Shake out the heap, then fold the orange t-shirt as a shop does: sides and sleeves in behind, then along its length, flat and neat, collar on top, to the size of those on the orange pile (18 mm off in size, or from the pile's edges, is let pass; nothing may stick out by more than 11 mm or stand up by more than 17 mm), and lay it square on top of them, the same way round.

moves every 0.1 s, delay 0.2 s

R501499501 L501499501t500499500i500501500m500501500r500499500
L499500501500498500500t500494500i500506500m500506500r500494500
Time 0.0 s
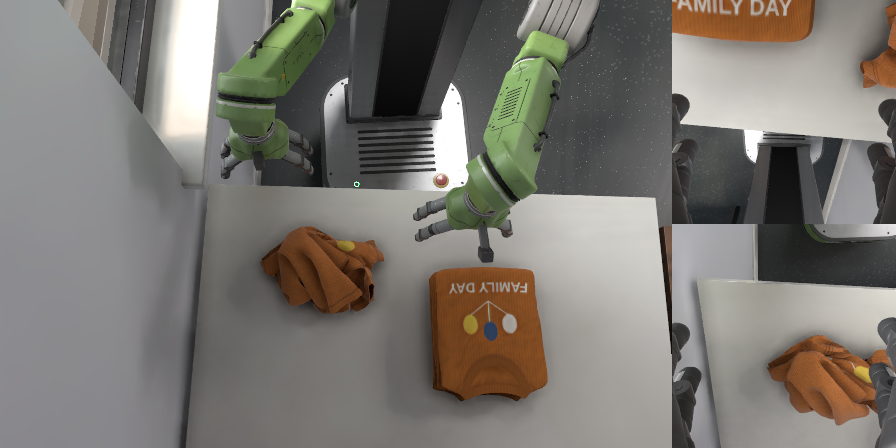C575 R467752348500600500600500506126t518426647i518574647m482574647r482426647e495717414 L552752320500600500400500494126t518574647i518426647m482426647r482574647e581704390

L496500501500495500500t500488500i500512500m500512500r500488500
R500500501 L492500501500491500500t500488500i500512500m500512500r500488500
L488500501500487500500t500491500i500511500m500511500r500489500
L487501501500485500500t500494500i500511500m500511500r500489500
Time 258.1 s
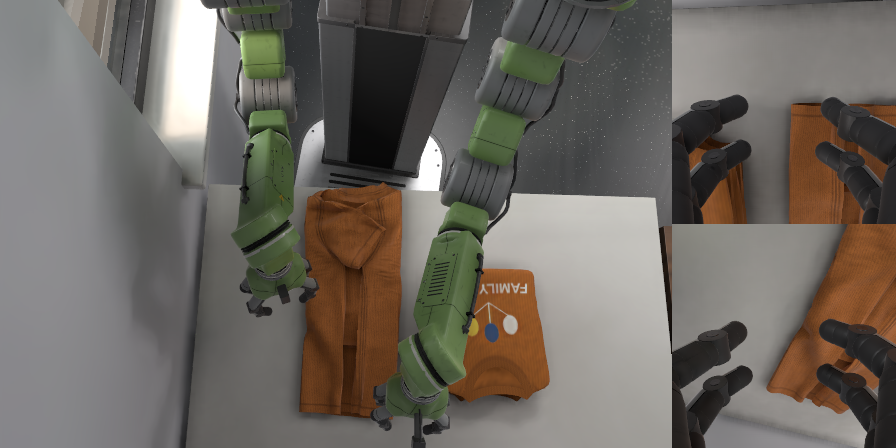C575 R474766290501598480593506535049t519467646i518533647m482533646r482467646e469738372 L529765241497594466400500509050t519533646i518467647m482467646r482533647e554730332

R485496470498502501500
R485496470498502501500
R486496471498502501500
R489498476
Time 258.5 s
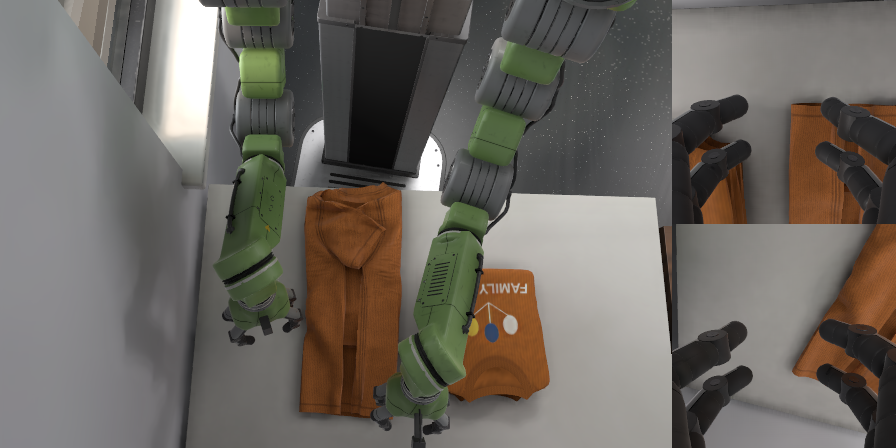C575 R466765275499598478594509532049t519467646i518533647m482533646r482467646e468735358 L529765241497594466400500509050t519533646i518467647m482467646r482533647e554730332

R492498482498501501500
R496499491
hold
hold
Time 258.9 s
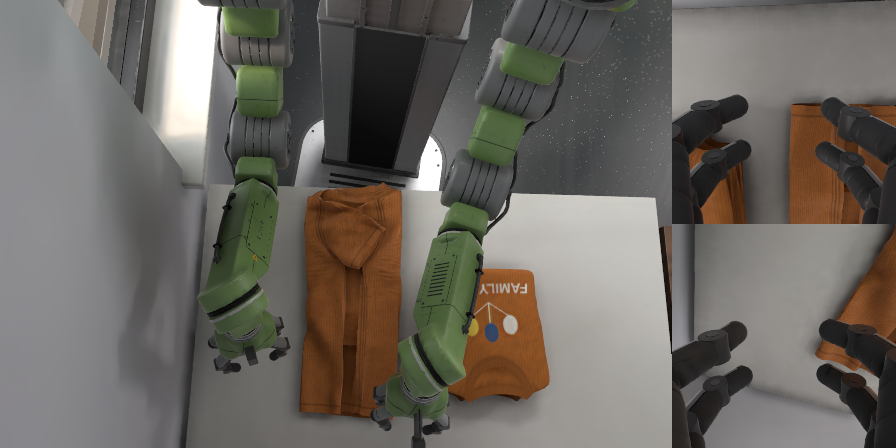C575 R462764266497597477595510530049t519467646i518533647m482533646r482467646e467734351 L529765241497594466400500509050t519533646i518467647m482467646r482533647e554730332

hold
hold
hold
R501499498500498500500t500505500i500495500m500495500r500504500 L500499501500497501500t500496500i500505500m500505500r500495500
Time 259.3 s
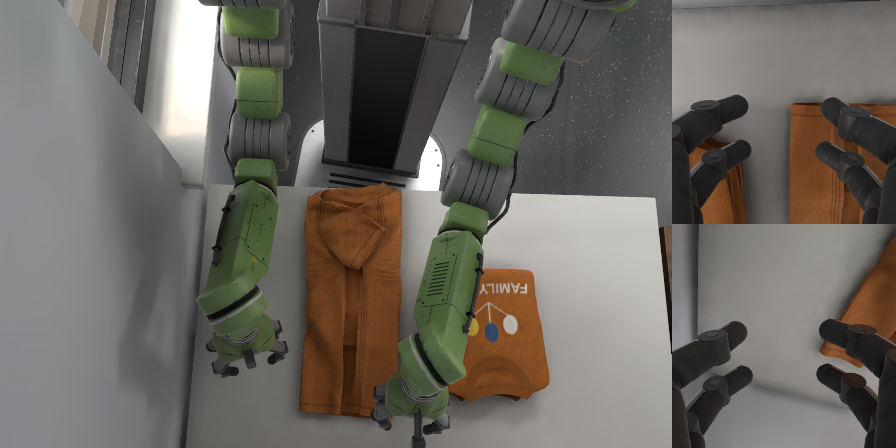C575 R462764265497597476595510530049t519467646i518533647m482533646r482467646e467734351 L529765241497594466400500509050t519533646i518467647m482467646r482533647e554730332

R503499496500495500500 L500499501501493502500
R505499493501491500500i500495500r500504500 L500499501503489502500t500496500i500505500r500495500
R506500491501489500500t500505500i500495500m500495500r500504500 L500500501504486503500t500496500i500506500m500505500r500495500
R506500490501488499500i500496500m500496500r500504500 L500500500504485504500t500496500m500505500r500495500
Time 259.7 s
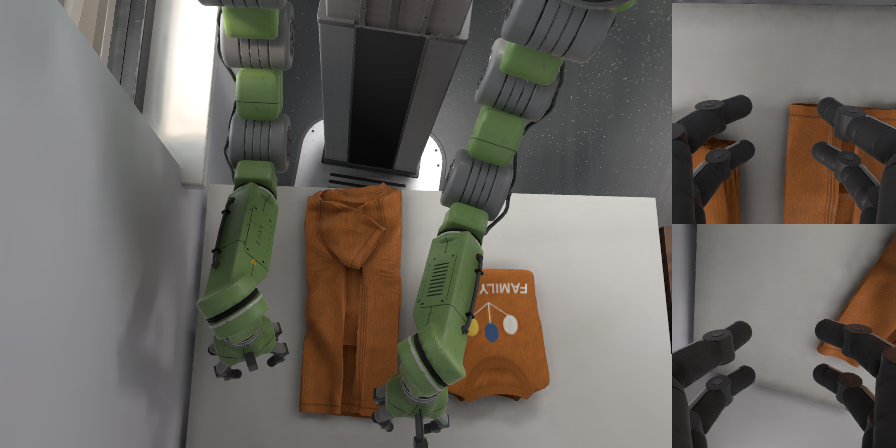C575 R463764264498597476593510534042t519471646i518529647m482529646r482470646e467734350 L529765241498594467400498502043t519530646i518470647m482471646r482529647e554730332

R506501491501488499500r500504500 L499501501504485504500t500496500
R506500491501488500500t500502500i500496500m500497500 L499500501504485503500t500495499i500508498m500507498r500493498
R507501492501488500500t500506498i500490497m500491497r500509498 L499501502505484503500t500499500i500501500m500501500r500499500
R507501492501488500500t500501500i500498500m500499500r500501500 L499501501504484504500t500497499i500506498m500506499r500494499
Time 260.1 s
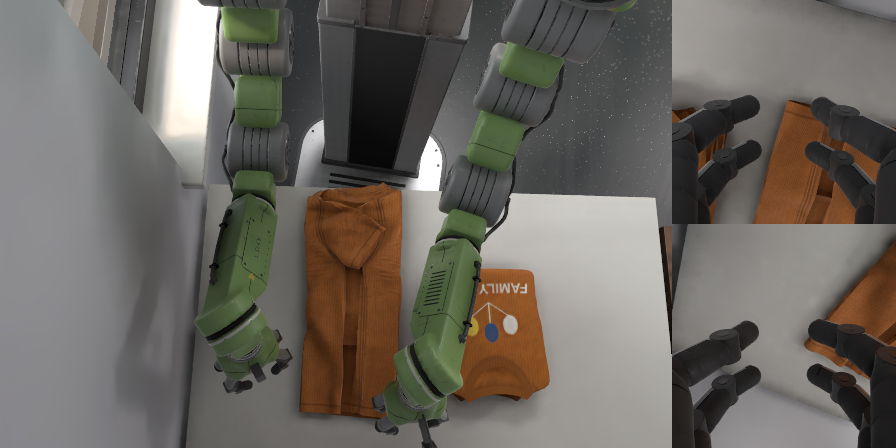C575 R465765260503598478586509550033t519475646i518525647m482525646r482474646e467732346 L528766241499596472402494481034t519525646i518475647m482476646r482524646e553729329

R507502492501488500500i500502501 L499502501504484504500t500501501i500497501m500498501r500503501
R507503492501489500500t500497501i500505501 L499502501504485504500m500498501r500502501
R508503493501489499500 L499502501504485504500
R508503493501488499500 L499503501505485504500
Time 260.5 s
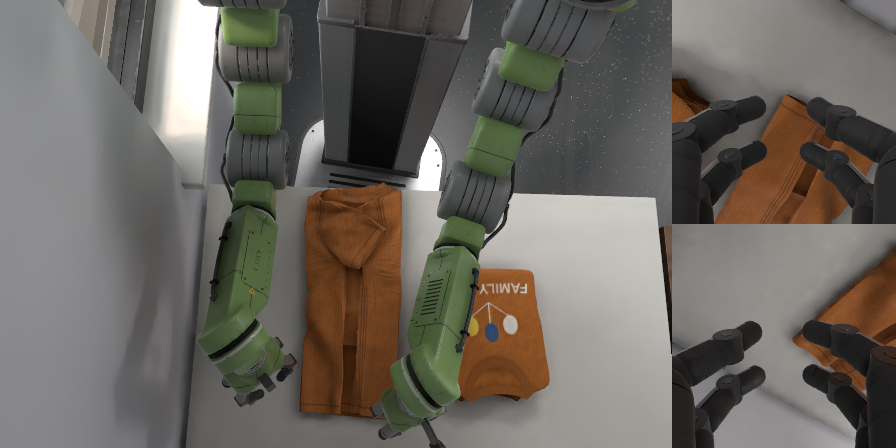C575 R468766256506598481576508564029t519477646i518522647m482522646r482477646e467730341 L528767241500598478409491459028t519523646i518479646m482479646r482521646e552727326

R507502493500488500500 L498503501505484503500
R507503493500488500500 L498503501504484503500
R508504494501488500500 L498503501504485504500
R508504494501488500500 L499504501504485504500
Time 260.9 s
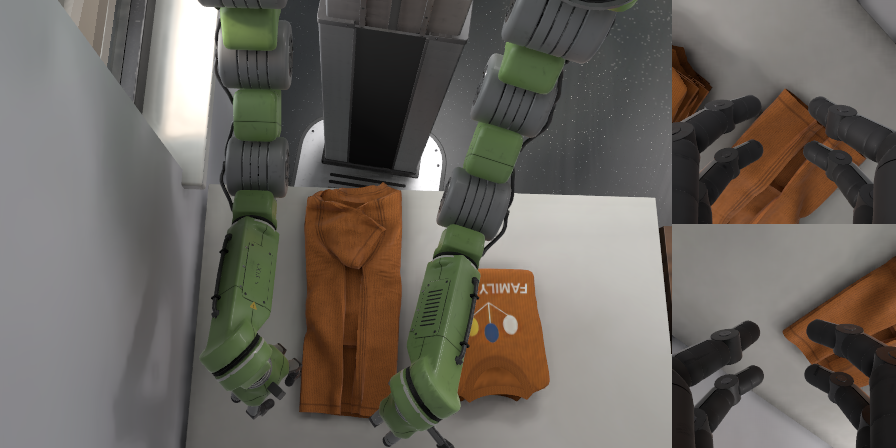C575 R472767252509598484564507576032t519476646i518524646m482523646r482476646e467728337 L527768242499599485421490439032t519524647i518476647m482477647r482523647e551726323

R508504495501488500500 L498504501504485504500
R508505495501489500500 L498505501504484503500
R508506495501489499500 L498504501504485503500
R508505495501488499500 L497504501504485504500
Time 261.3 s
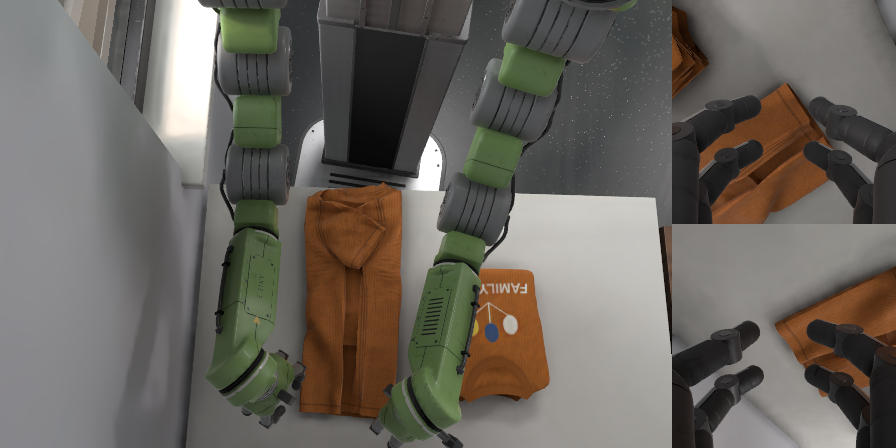C575 R475769250512599488550505586032t519476646i518524646m482523646r482476646e468725334 L526770242496599490437490423032t519524647i518476647m482477647r482523647e551725320

R508505495501488500500 L497506501504485504500
R509506496501488500500 L497505501504484504500
R509506496501488500500 L498506501504484504500
R509507497501488500500 L498506501504485504500
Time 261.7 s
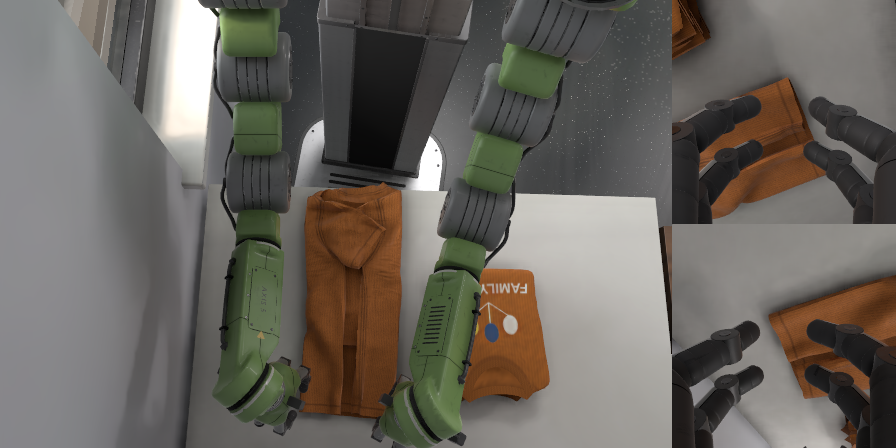C575 R478772247514599492535503594032t519476646i518524646m482523646r482476646e469723330 L525773242493600495457492410032t519524647i518476647m482477647r482523647e551725318

R509506497501488500500 L497507501504485504500
R508507497500489500500 L497507502504485503500
R508507497500489499500 L497506501504485503500
R509509499501491499500 L497508502503488503500
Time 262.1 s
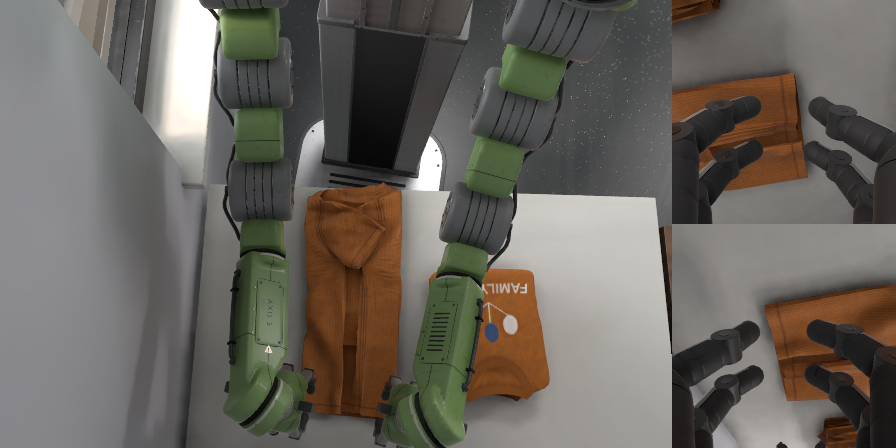C575 R482775246515599496518501598032t519476646i518524646m482523646r482476646e470720326 L523776242488599499478496403032t519524647i518476647m482477647r482523647e552725317

R509509498501494500500 L496509501502492502500
R509513499500497500500 L495513501501496501500
R510516499 L494515501
R510519500 L493520502
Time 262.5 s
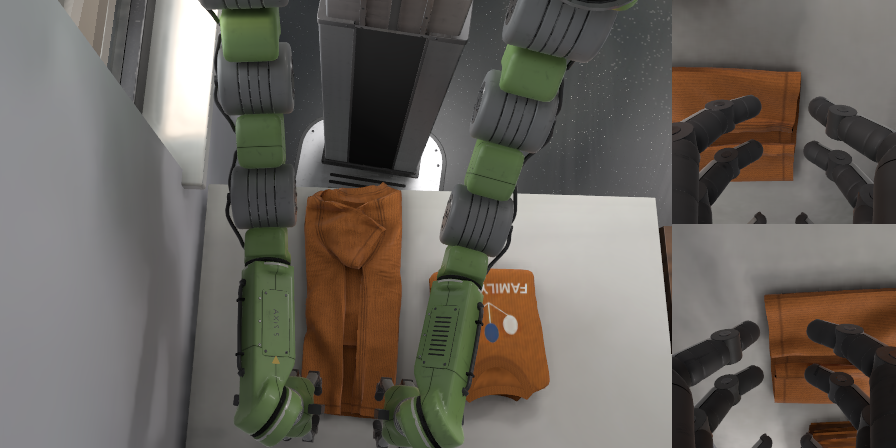C575 R486779244516599499507499600032t519476646i518524646m482523646r482476646e471718323 L522780242485599501493500400032t519524647i518476647m482477647r482523647e552725316

R510520500 L493520501
R508517500 L494518501
R506512500 L496513502
R503505501 L498505501
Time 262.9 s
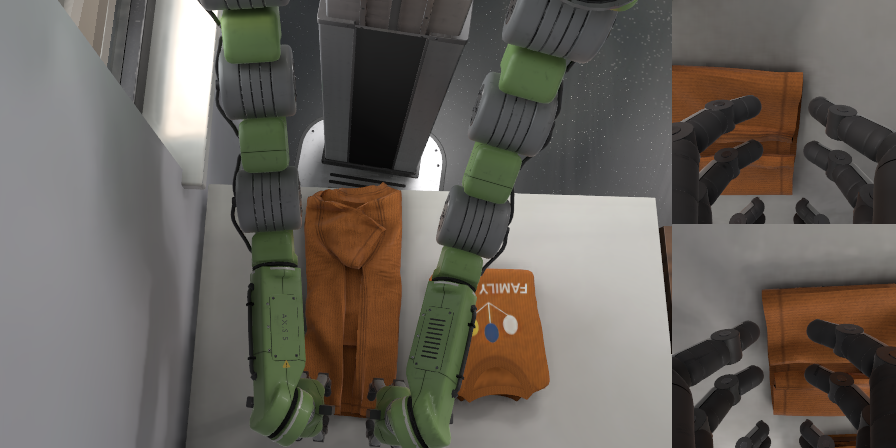C575 R490788244516599499506500600032t519476646i518524646m482523646r482476646e473719322 L519788242485599501494500400032t519524647i518476647m482477647r482523647e551726316

hold
R500499502 L500499501
hold
hold
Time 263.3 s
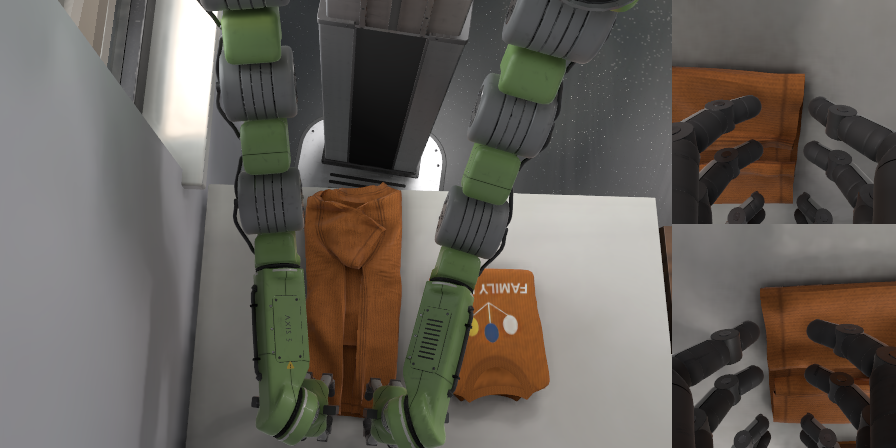C575 R491790244516599499507500600032t519476646i518524646m482523646r482476646e474719321 L518790242485599501494500400032t519524647i518476647m482477647r482523647e550726316

hold
hold
R499499502 L500498501
hold
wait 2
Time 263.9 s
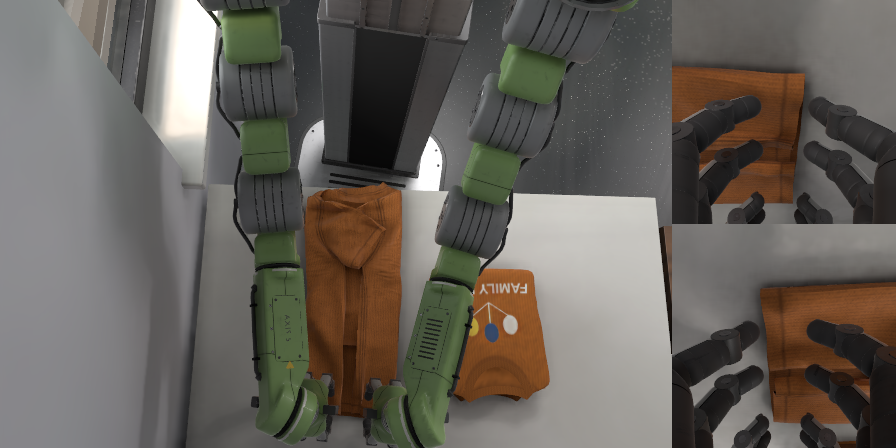C575 R491790244516599499507500600032t519476646i518524646m482523646r482476646e474719321 L518790242485599501494500400032t519524647i518476647m482477647r482523647e550726316

R500501501 L500501501
R500503501 L500503501
R500505502 L500505502
R500506502 L500506503
R500506502 L500507503
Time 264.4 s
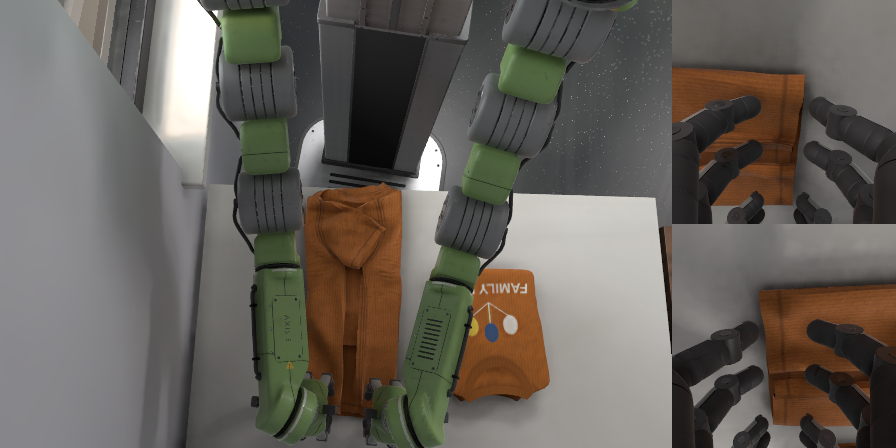C575 R491791244516599499507500600032t519476646i518524646m482523646r482476646e474719321 L518791242485599501494500400032t519524647i518476647m482477647r482523647e550726316

R500506502 L500507502500500501500
R500507502500500501500 L500507502
R500507502 L501506502
R500505501 L500505502
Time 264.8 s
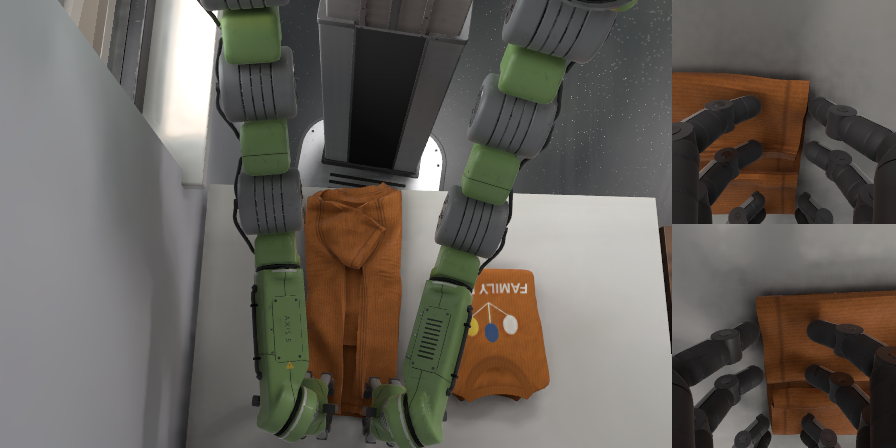C575 R491794244516599499506500600032t519476646i518524646m482523646r482476646e474719321 L518794242484599501494500400032t519524647i518476647m482477647r482523647e550727316

R500504502 L500504502
hold
hold
Ri500501501 Li500499500
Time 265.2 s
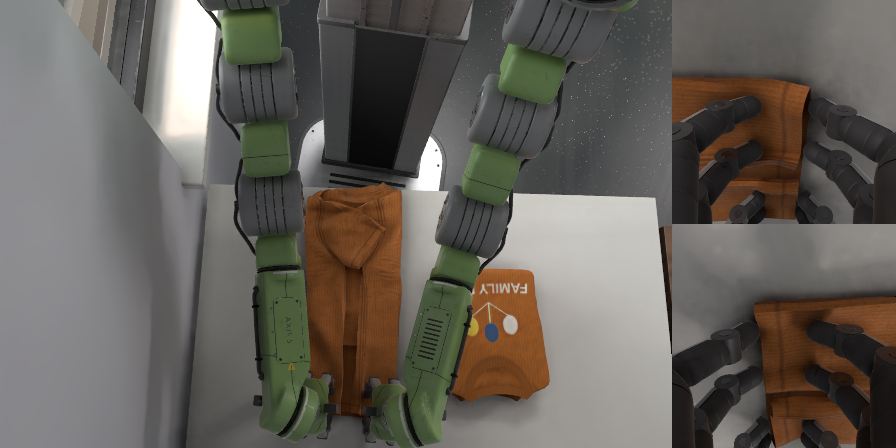C575 R491796244515599499507500600031t519476646i518524646m482523646r482476646e474719320 L518796242484599501494500400032t519524647i518476647m482477647r482523647e550727316

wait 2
Ri500501501
L500501501
L500502501
hold
R500500501 Li500499501
Ri500502501
hold
Li500498502
Ri500502501
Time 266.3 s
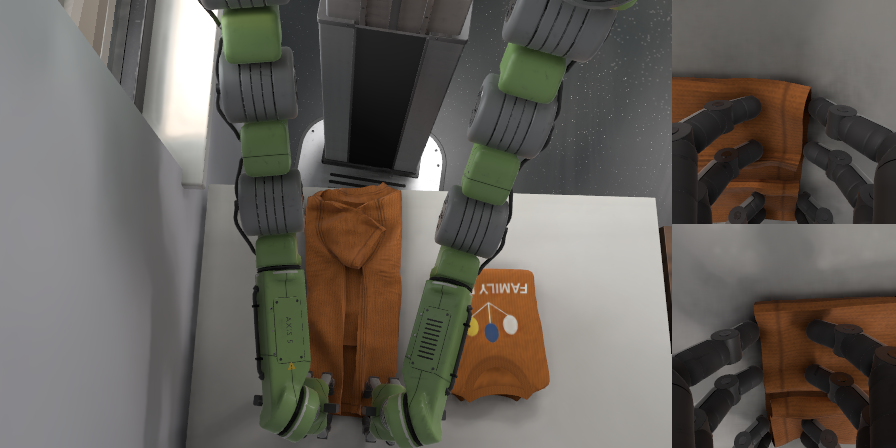C575 R491796244515599499506500600031t519476646i518524647m482523646r482476646e474718320 L518796242484599501494500400032t519524647i518476646m482477647r482523647e550727316

hold
Rt500502500i500498500m500498500r500502500 Lt500497500i500501501m500503500r500497500
Rt500504500i500495500m500496500r500504500 L501501502t500495500i500505500m500505500r500494500
Rt500504500 Lt500495500m500505500
Rt500504500i500495500m500496500r500504500 Lt500495500i500505500m500505500r500494500
Rt500504500i500495500m500496500r500504500 Lt500495500i500505500m500505500r500494500
Rt500504500i500495500m500496500 Lt500495500m500505500r500494500
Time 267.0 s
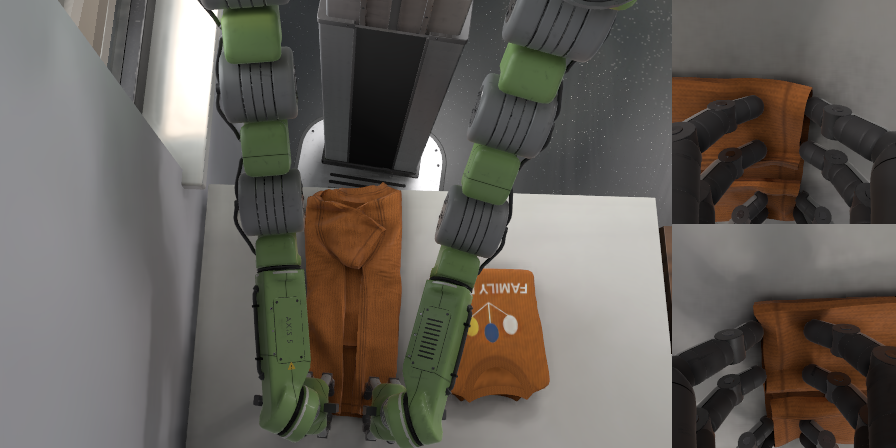C575 R491796244515599499507500600025t519480646i518521646m482520646r482479646e474718320 L518796243484599501494500400024t519520647i518479646m482481647r482518647e550727316

R500499501t500504500i500495500m500496500r500504500 L500502501t500495500i500504501m500505500r500494500
Rt500504500i500495500m500496500r500504500 Lt500495500i500504501m500505500r500494500
R500500501t500504500i500495500m500496500 Lt500495500i500505500m500505500r500494500
Rt500504500i500495500m500496500r500504500 Lt500495500i500505500m500505500r500494500
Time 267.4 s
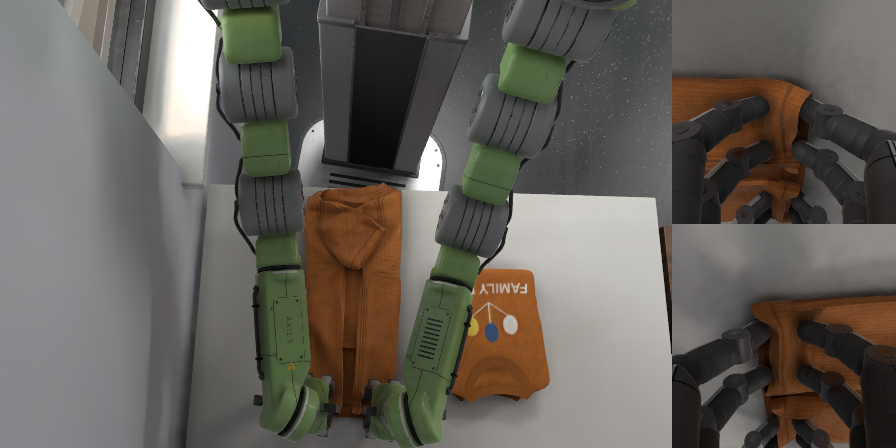C575 R491796244515599499507500600017t519484646i518517646m482516646r482483646e474719320 L518796243484599501494500400016t519514647i518482646m482485647r482513647e550727316

Rt500504500i500495500m500496500r500504500 Lt500494500i500506500m500505500r500494500
Rt500505500i500495500m500496500 Lt500494500i500501500m500506500r500494500
Rt500505500i500494499m500496500r500504500 Lt500494500m500506500r500494500
Rt500505500i500494499m500495500r500504500 L501502501t500493499m500506499r500495499
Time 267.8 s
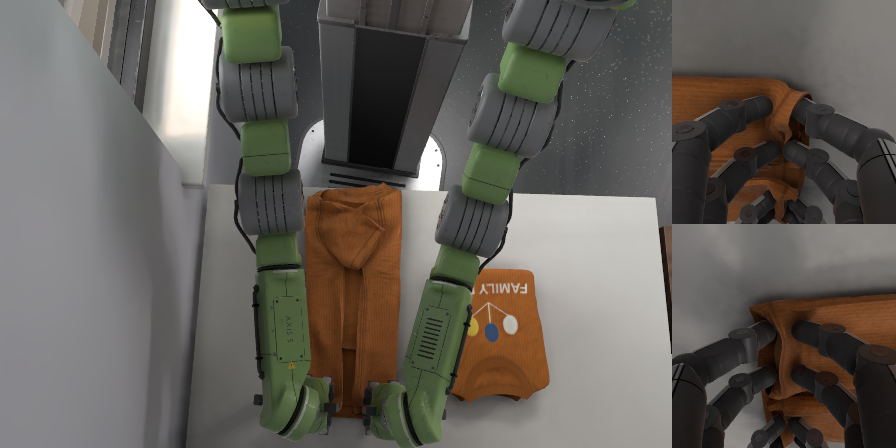C575 R491796244515599499507500600009t519488647i518513647m482512646r482487646e474719320 L518796243484599501494500400009t519509647i518485647m482491647r482507647e550727316

Rt500505500i500494499m500495500r500504500 Lt500494499m500508499
Rt500506499m500495500r500504500 Lt500490495i500514495m500515493r500485492
Rt500506499i500499499m500494500r500505500 Lt500482490i500527488m500527484r500472484
Rt500502499m500493499r500506499 Lt500476484i500536480m500536474r500463474
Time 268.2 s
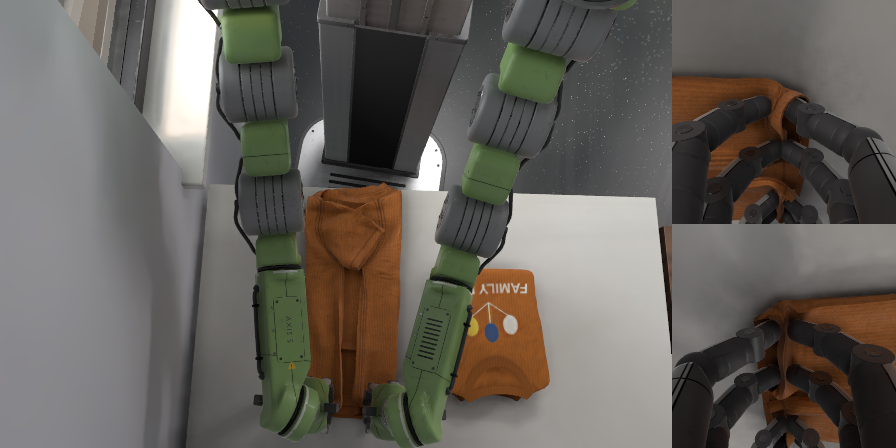C575 R491796244515599499507500600002t519492647i518510647m482508647r482490647e474719320 L518796242484599501494500400004t519504648i518484647m482493648r482504648e550727316

Ri500498499m500493499r500507499 Lm500536475
Ri500498499m500496498r500508498 Lt500477485
Rt500511495i500486494m500484492r500516492 L500502502
Rt500519490i500475487m500472483r500527484
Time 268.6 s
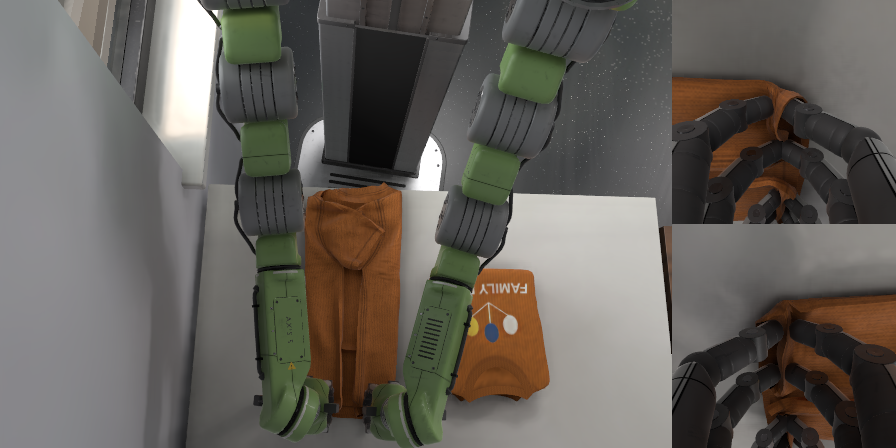C575 R491796244515599499507500600002t519493647i518511647m482507649r482490649e474719320 L518796242484599501494500400000t519502646i518486646m482494648r482504648e550727316

Rt500525485i500466479m500463475r500536476
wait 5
L501501501
hold
hold
L500502502
R500501501
hold
R500500501
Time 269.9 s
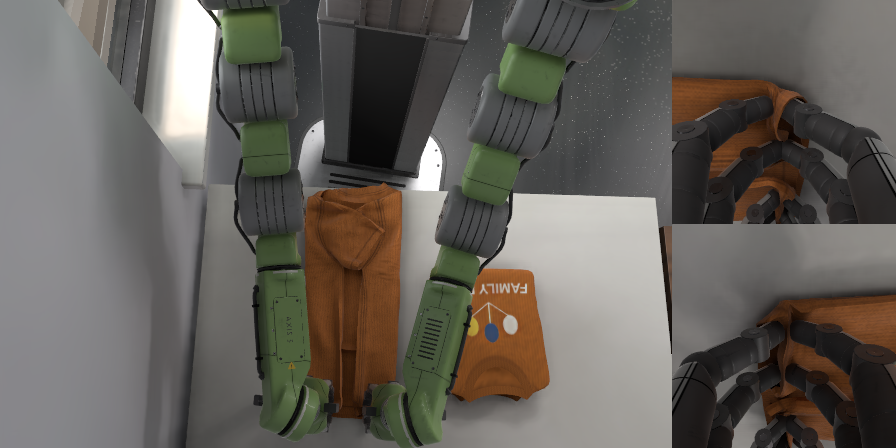C575 R491796244515599499506500600000t519495646i518511647m482507648r482491648e474719320 L518796242484599501494500400000t519502646i518486646m482494648r482504648e550727316

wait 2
R500498502 L501499502
R500495502 L501497502
R500492502 L500493503
R500488503 L500489503
R500487503 L500487503
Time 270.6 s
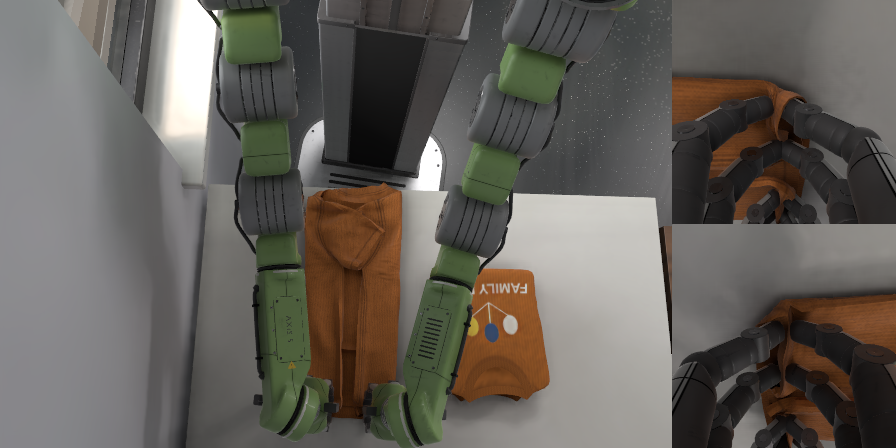C575 R491796244515599499506500600000t519495646i518511647m482507648r482491648e474719321 L518796243484599501494500400000t519502646i518486646m482494648r482504648e550727316

R500488503 L500488503
R500490502 L500490503
R500493502 L500493502
R500496502 L500496501501500499500
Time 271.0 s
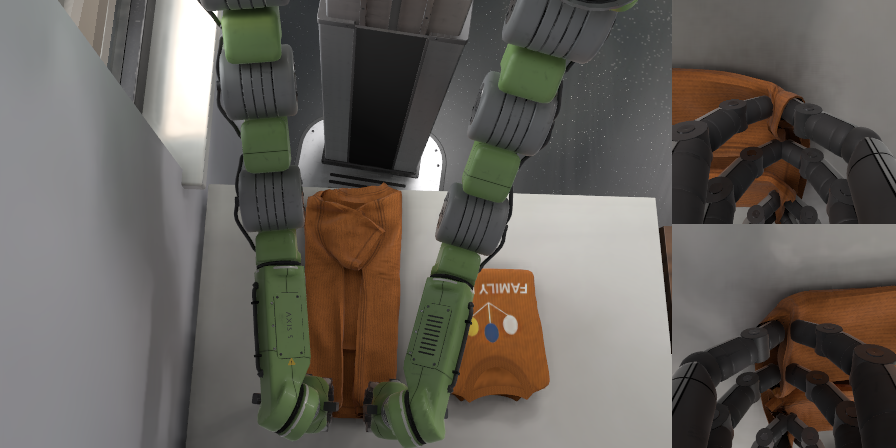C575 R491791245515599499507500600000t519495646i518511647m482507648r482491648e474720322 L518792243484599501494500400000t519502646i518486646m482494648r482504648e551728317

hold
hold
hold
hold
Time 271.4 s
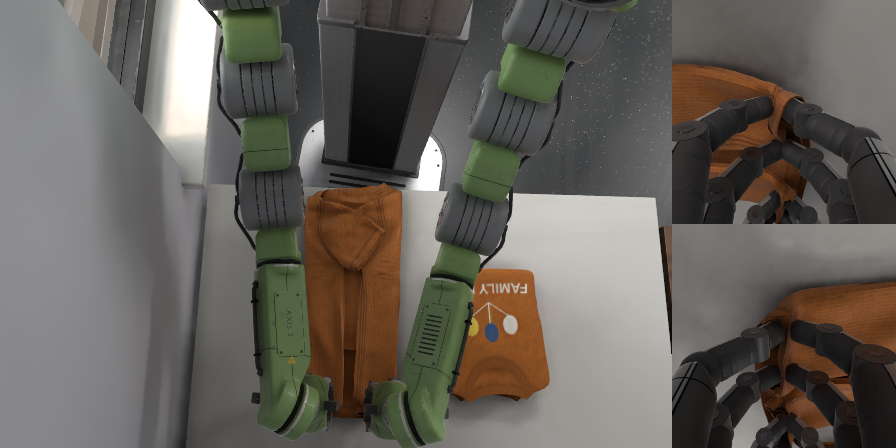C575 R491790245515599499506500600000t519495646i518511647m482507648r482491648e474720323 L518790244485599502494501400000t519502646i518486646m482494648r482504648e550727317

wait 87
R500495502499499500500 L501495502499500501500
R500490504497499500500 L501490504498500501500
R500485507496500501500 L501485507496500501500
R501482510496500501500 L500482510496500501500
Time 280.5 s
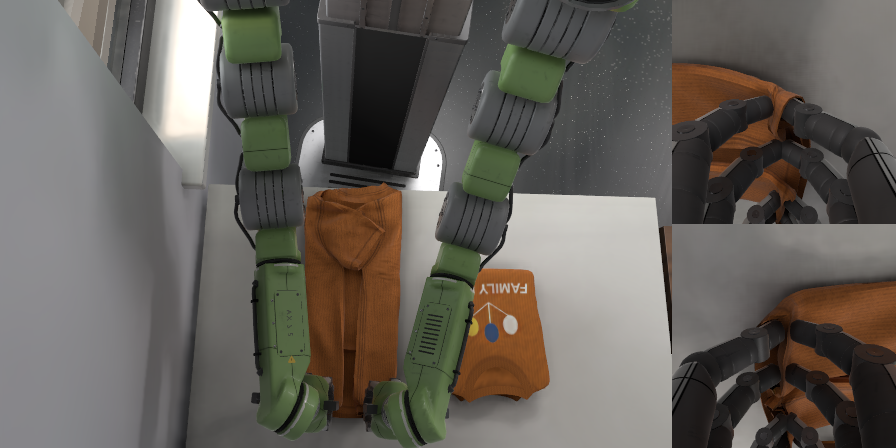C575 R491789245515599498506501600000t519495646i518511647m482507648r482491648e474720323 L518789244484599501494500400000t519502646i518486646m482494648r482504648e551727317

R501481510496500501500 L501480511495499501500
R500482510496499501500 L500481510495499502500
R500482510496499501500 L501482510496500502500
R501482511496499501500 L500482511496500502500
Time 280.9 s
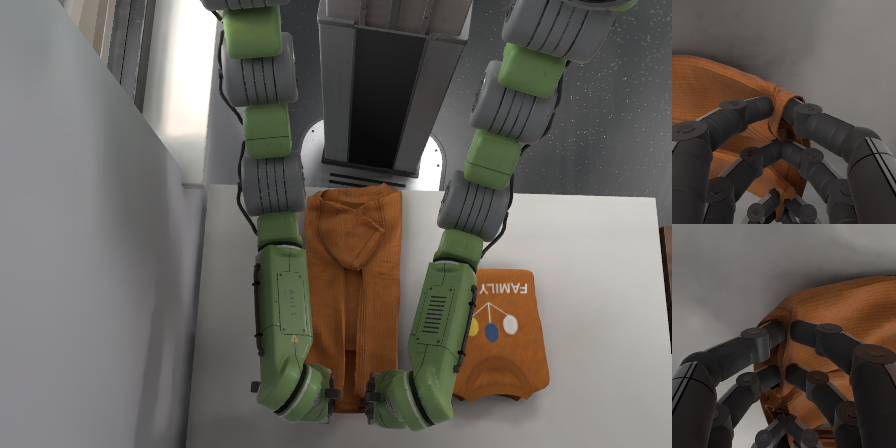C575 R491782249514599492506507600000t519495646i518511646m482507648r482491648e474724330 L518782247483598494495493400000t519502646i518486646m482494648r482504648e552731323

R501483511496500502500 L501483512496500501500
R501484512496500502500 L501484513496499501500
R501484513496500501500 L501484513496499501500i500534481
R500484513496499501500 L501484513496500501500
